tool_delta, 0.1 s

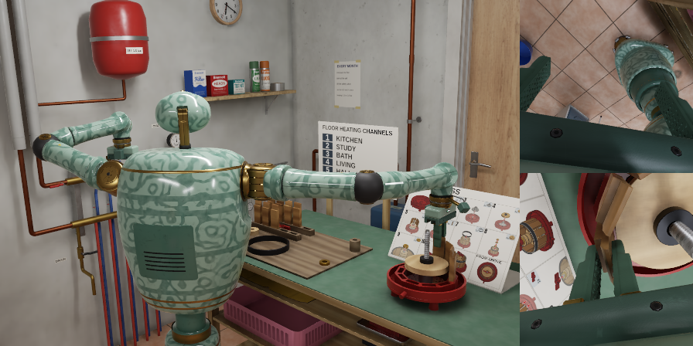R 538 565 1484, 1 100 1, -74 1 -68, 13. L -537 419 1914, 0 100 0, 98 0 -22, 110. Base. Camera 714, -1 21 98, 100 3 0

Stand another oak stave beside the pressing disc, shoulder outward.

R501501505500501500487 L500500500 B500500500
